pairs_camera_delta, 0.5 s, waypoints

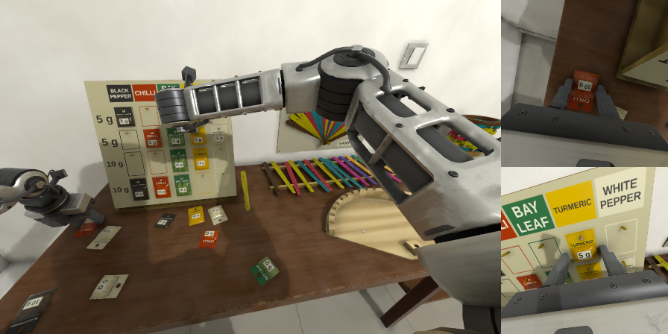R -170 -151 513, -15 -20 97, 99 -9 14, 58. L -489 163 505, -7 62 78, 98 -10 17, 45. Base. Camera 421, 0 -85 -53

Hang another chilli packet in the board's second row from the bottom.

R: position x=+2 y=+3 z=-14 rotation rx=-0.3 ry=+0.0 rz=+0.0 | L: position x=+3 y=-24 z=-14 rotation rx=+0.7 ry=+2.4 rz=+2.7 grip=-3 | base forward=+0 left=+0 turn_left=+0.0
